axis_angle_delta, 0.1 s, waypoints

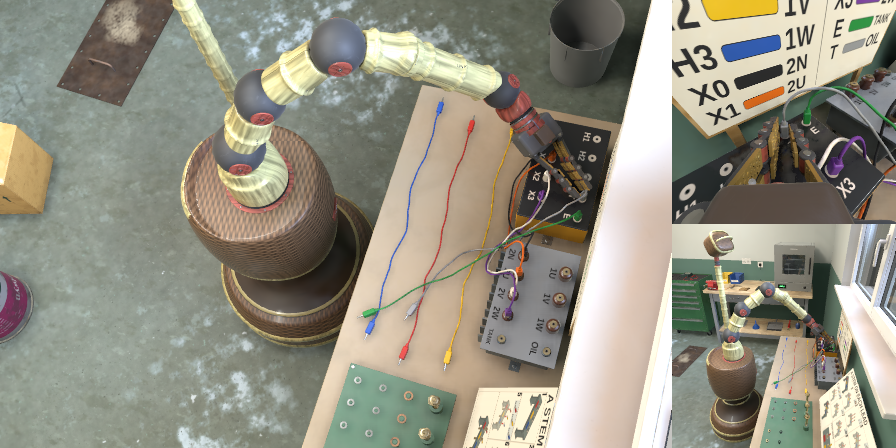R 809 -57 117, 62 -61 -49, -71 -70 -3, 16. Camera 609 -799 1788, -19 35 -92, 98 9 -17

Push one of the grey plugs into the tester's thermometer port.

position: 0.0 0.0 -0.1; rotation: -0.85 -0.25 0.47 0.3; gripper: 1.9
